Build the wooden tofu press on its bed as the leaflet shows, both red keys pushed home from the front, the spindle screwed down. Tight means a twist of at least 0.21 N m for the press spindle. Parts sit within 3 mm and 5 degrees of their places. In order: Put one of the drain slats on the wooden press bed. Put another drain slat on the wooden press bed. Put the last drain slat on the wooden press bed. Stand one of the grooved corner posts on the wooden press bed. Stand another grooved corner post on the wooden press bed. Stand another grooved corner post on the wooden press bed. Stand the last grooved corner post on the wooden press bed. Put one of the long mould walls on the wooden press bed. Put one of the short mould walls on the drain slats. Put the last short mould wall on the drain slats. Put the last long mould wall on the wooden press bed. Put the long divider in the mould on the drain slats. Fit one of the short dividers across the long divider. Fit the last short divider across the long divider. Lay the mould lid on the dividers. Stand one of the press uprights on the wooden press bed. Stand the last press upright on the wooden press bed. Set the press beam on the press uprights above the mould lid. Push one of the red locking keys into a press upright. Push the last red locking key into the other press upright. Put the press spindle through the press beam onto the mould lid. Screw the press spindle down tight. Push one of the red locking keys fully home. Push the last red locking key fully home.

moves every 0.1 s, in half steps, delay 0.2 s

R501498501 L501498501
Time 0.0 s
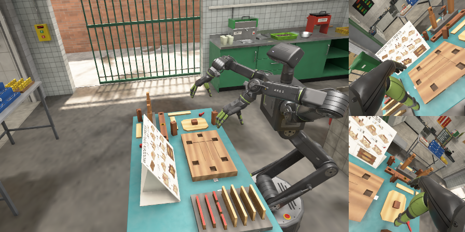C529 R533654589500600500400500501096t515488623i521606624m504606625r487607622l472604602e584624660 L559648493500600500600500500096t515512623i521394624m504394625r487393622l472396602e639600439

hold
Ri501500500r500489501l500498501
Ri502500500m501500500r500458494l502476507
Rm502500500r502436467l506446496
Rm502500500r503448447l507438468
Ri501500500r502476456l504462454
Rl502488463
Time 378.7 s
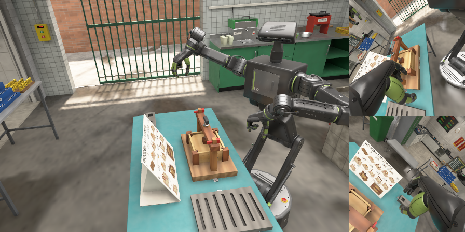C529 R503603552500600500405500469035t515522624i523572625m506572625r490540566l478539559e528586630 L591653477499600499562500422041t515492625i515415626m506457574r490460566l479461560e672617444

L593488492501470499500
L575490494501474499500
L549492498501482499500
L530494500501490499500
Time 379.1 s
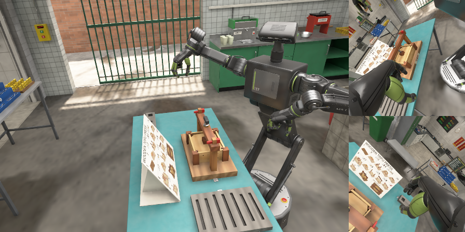C529 R503603552500600500405500469035t515522624i523572625m506572625r490540566l478539559e528586630 L611651475499600500579500438041t515492625i515415626m506457574r490460566l479461560e701616452

L514498499499496499500
hold
hold
hold
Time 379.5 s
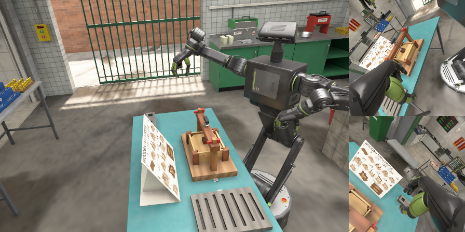C529 R503603552500600500405500469035t515522624i523572625m506572625r490540566l478539559e528586630 L619650474500600500584500446041t515492625i515415626m506457574r490460566l479461560e710616458

hold
hold
L500498503
L499498504
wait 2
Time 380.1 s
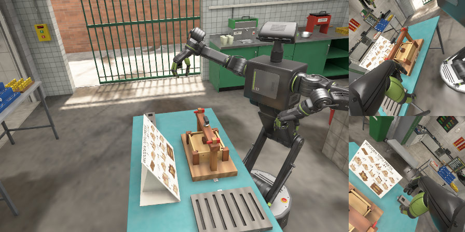C529 R503603552500600500405500469035t515522624i523572625m506572625r490540566l478539559e528586630 L619650474500600500584500446041t515492625i515415626m506457574r490460566l479461560e710616458

hold
hold
hold
hold
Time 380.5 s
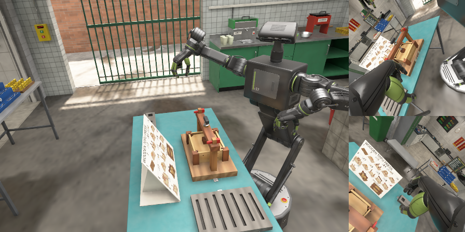C529 R503603552500600500405500469035t515522624i523572625m506572625r490540566l478539559e528586630 L618650475500600500584500446041t515492625i515415626m506457574r490460566l479461560e710616458

hold
hold
hold
hold
